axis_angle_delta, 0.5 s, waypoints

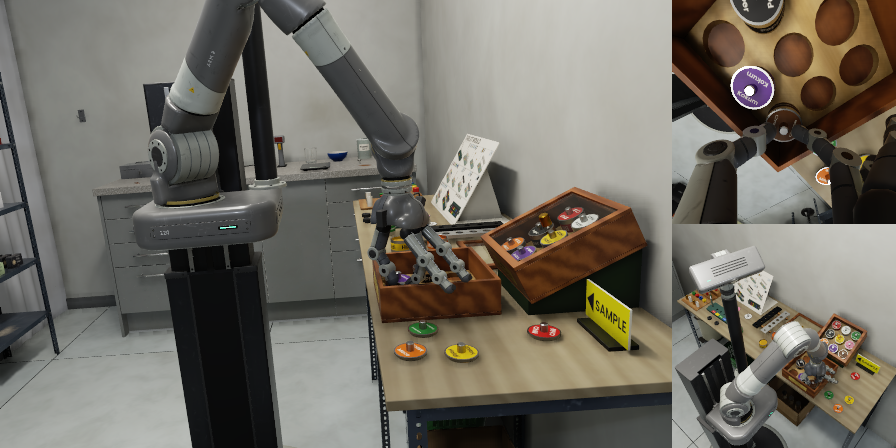R 182 430 75, 0 0 -100, 67 74 0, 20, tips 0 -22 175, 30 126 155, 0 20 177, -30 123 158. Base. Camera 1210 282 439, -97 2 -23, 4 100 -8

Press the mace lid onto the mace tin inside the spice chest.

position: 0.1 0.0 1.0; gripper: 1.4; thumb: 0.0 0.2 -0.1; index: 0.0 -0.4 0.3; middle: 0.0 -0.7 -0.3; ring: 0.0 0.0 0.0
base: 0.0 0.0 0.0
